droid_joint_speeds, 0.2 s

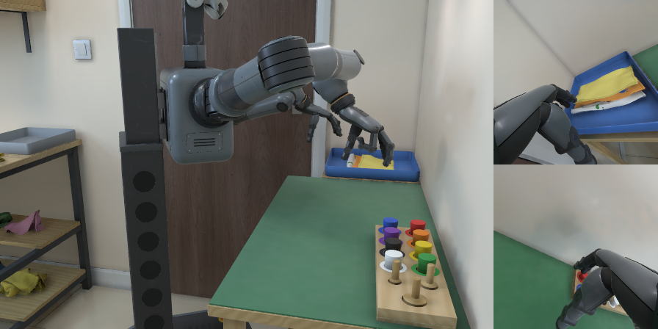R joints 86 103 -75 133 -108 89 -84, 437 -291 932, 0 -1 -100, 69 -73 1, 92, tips 17 -8 123, 28 99 126, 6 101 125, -13 41 66. L joints 17 58 -20 128 32 -74 46, 571 244 876, 17 0 -99, -99 4 -17, 96, tips 17 13 122, 29 -106 123, 6 -107 125, -18 -107 121. Torso joints 529. Base. Camera -157 -1297 1220, 26 93 -26, 96 -27 -1

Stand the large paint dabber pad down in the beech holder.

[0.03, -0.35, 0.07, -0.05, -0.02, 0.09, 0.04, 0.00, -0.001, -0.002, -0.002, 0.000, 0.006, -0.002, 0.000, 0.009, 0.000, 0.000, 0.000, 0.000, 0.00, 0.00, 0.00, 0.00, 0.00, 0.00, 0.00, 0.00, 0.000, 0.000, 0.000, 0.000, 0.000, 0.000, 0.000, 0.000, 0.000, 0.000, 0.000, 0.000, 0.000, 0.000, 0.000, 0.00]
